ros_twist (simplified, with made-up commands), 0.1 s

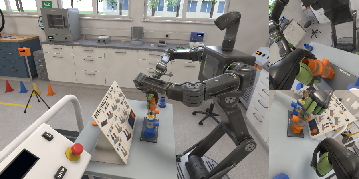R 424 -139 109, 1 0 -100, 77 64 0, 0, tips 18 42 103, 19 52 105, 7 44 65, -10 42 58, -22 41 53. L 454 49 144, -1 0 -100, 69 73 -1, 50, tips 16 -14 125, 24 -79 126, 6 -79 125, -10 -42 56, -22 -42 51. Base. Camera 648 983 692, -8 -90 -43, -100 8 3

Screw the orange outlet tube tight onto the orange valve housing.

right_twist: {linear: {x: 0.000, y: -0.005, z: -0.001}, angular: {x: 0.00, y: 0.00, z: 0.00}}
right_gripper: {position: 0.000}
right_thumb: {thumb_x: -0.010, thumb_y: -0.046, thumb_z: 0.032}
right_index: {index_x: -0.010, index_y: 0.041, index_z: 0.031}
right_middle: {middle_x: 0.000, middle_y: 0.000, middle_z: 0.000}
right_ring: {ring_x: 0.000, ring_y: 0.000, ring_z: 0.000}
right_little: {little_x: 0.000, little_y: 0.000, little_z: 0.000}
left_twist: {linear: {x: 0.008, y: -0.005, z: 0.009}, angular: {x: -0.06, y: 0.00, z: -0.22}}
left_gripper: {position: 0.036}
left_thumb: {thumb_x: 0.010, thumb_y: 0.109, thumb_z: 0.020}
left_index: {index_x: 0.010, index_y: -0.060, index_z: 0.010}
left_middle: {middle_x: 0.000, middle_y: -0.050, middle_z: 0.020}
left_ring: {ring_x: 0.000, ring_y: 0.000, ring_z: 0.000}
left_little: {little_x: 0.000, little_y: 0.000, little_z: 0.000}
cmd_vel: {linear: {x: 0.000, y: 0.000}, angular: {z: 0.00}}
